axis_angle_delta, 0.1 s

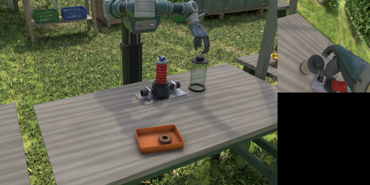R 394 218 234, 0 0 -100, 99 10 0, 54, tips 15 13 124, 24 81 125, 6 81 125, -10 40 66, -21 39 60. Base. Camera 1605 -613 738, -82 32 -47, 37 93 -1

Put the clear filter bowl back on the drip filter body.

position: 0.2 0.0 -1.5; rotation: 0.26 -0.16 -0.95 0.1; gripper: 4.6; thumb: 0.0 0.4 0.0; index: 0.0 -0.3 0.0; middle: 0.0 -0.2 0.0; ring: 0.0 0.0 0.0; little: 0.0 0.0 0.0
